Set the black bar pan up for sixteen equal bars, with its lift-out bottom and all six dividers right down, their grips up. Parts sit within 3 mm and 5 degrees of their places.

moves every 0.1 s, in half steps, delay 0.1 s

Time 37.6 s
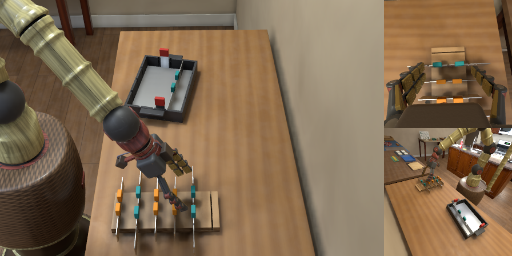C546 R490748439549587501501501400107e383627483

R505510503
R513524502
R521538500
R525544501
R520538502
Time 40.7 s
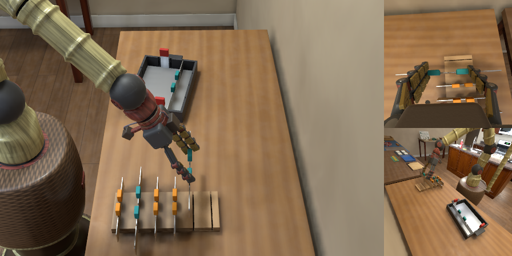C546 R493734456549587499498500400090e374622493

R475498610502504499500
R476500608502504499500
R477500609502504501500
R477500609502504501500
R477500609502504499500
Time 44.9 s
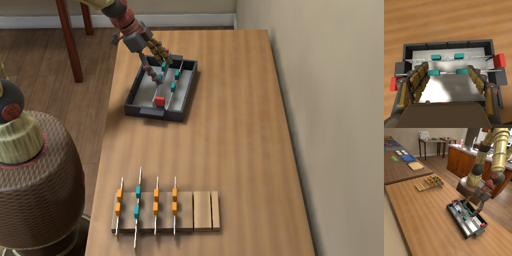C546 R470754565549587492480502402090e377629514

hold
hold
hold
R498516499
R498526501
R498534501
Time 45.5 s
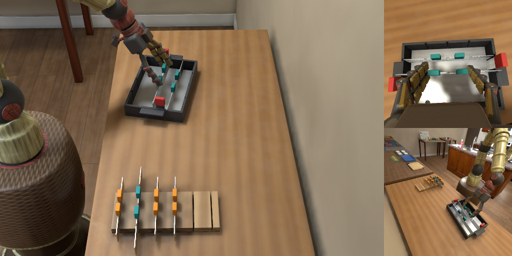C546 R470755565548587492480502402090e378630515

R498536501494500502500
R498534501
R496530499
R496522499
hold
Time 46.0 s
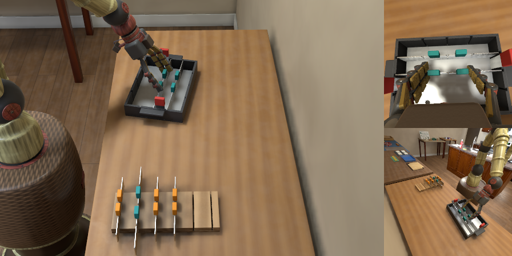C546 R470761566549587490480499402090e381632518

hold
R498508499
R499500498500500500514
R499498498
hold
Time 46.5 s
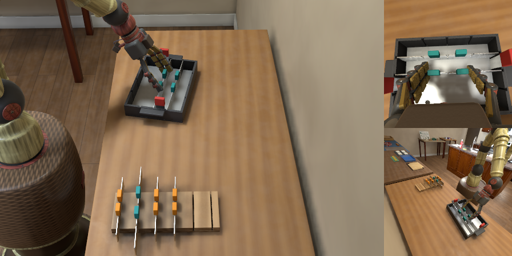C546 R470761566549587489480499402090e380632517

R498496499
hold
R497494497
hold
hold
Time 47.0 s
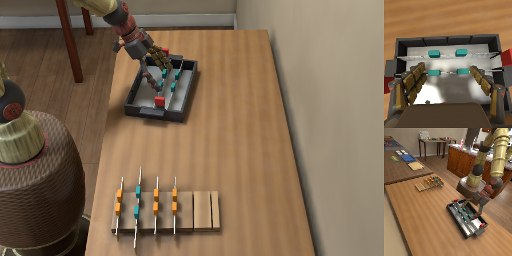C546 R470761566549587489480499402104e380632517

R499480498
R499460498
R497432497
R496416489500500500503
R494424466
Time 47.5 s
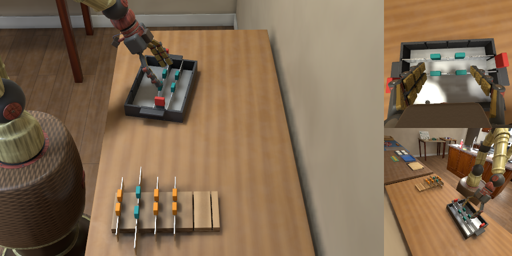C546 R470750566549587490480500402104e375628512

R491446438500498500500
R488472412500496500500
R485490396500496500500
R483498390498496501500
R484500392499496502500
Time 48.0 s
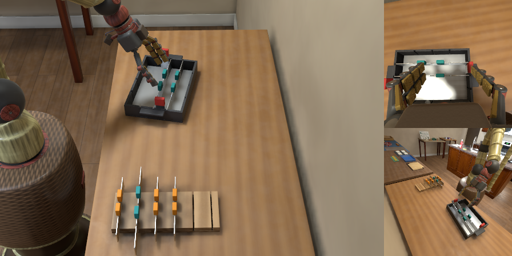C546 R467741542549587492484500401107e360624498

R482500393499496502500
R484500392498496501500
R483500390498496501500
R483500390498496501500
R483500390498496501500
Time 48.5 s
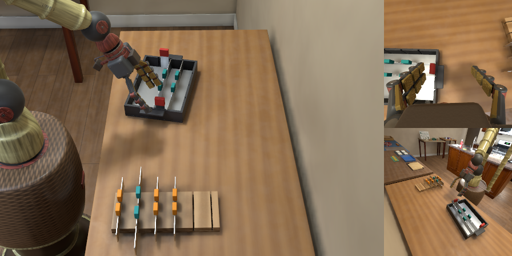C546 R463742516549587495489501401107e346623494

R483502390498496501500
R483502388499498502500e485496527
R483500388499498502500
R482500386498496501500
R482500386498496501500
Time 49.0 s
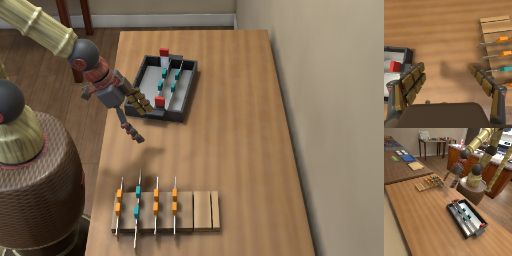C546 R459743487548588498494502400107e342622502

R482502386499496502500
R483504388
R483504388497498503500
R483502390497496503500
R482506393499496502500
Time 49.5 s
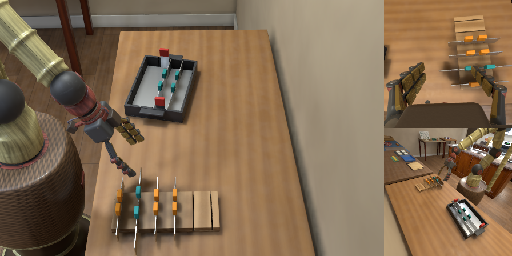C546 R455743457548588501499501400107e353623504

R483512403
R490518432498498501500
R495522464
R496514487
hold
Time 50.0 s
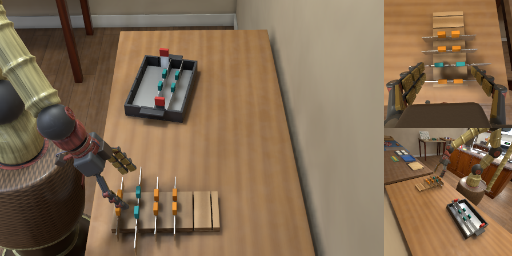C546 R453748438547588502502501400107e362625497

hold
hold
hold
hold
R498498501
hold
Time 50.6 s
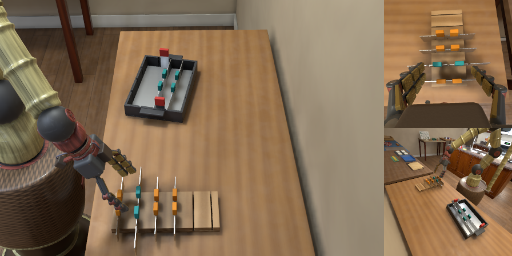C546 R453748438547588501501501400107e361625497

R498498501
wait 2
R506510500
R513524500
R521540500
R525544501
R521538500
